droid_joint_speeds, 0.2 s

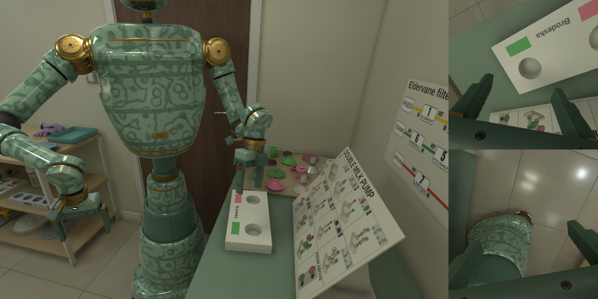R joints 37 46 -70 101 77 -91 80, 362 -243 864, 0 0 -100, 0 -100 0, 110. L joints 15 17 -7 111 79 -139 96, 424 249 978, 17 -13 -98, -43 88 -19, 76. Torso joints 465. Base. Camera 976 12 1366, -88 25 -40, 27 96 0

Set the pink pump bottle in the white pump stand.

[0.00, 0.00, 0.00, 0.00, 0.00, 0.01, -0.01, 0.00, -0.54, 0.51, 0.46, 0.33, 0.21, 0.22, -1.47, 0.31, 0.000, 0.000, 0.000, 0.00]
